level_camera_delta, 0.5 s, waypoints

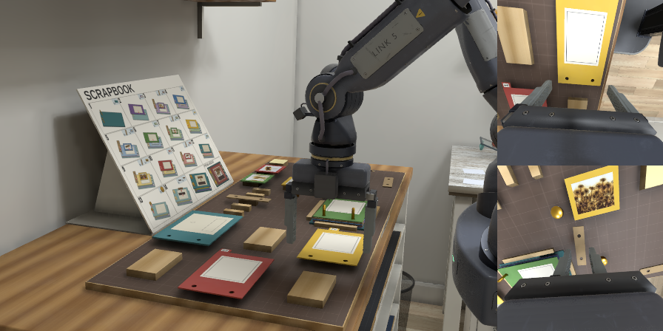R 192 323 1276, 0 100 0, 47 0 88, 34. L 128 314 868, 0 100 0, 94 0 -33, 108. Base. Camera 374, 0 22 97, 100 -1 0

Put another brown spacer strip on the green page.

R500524500 L500500500500500500500 B500500500
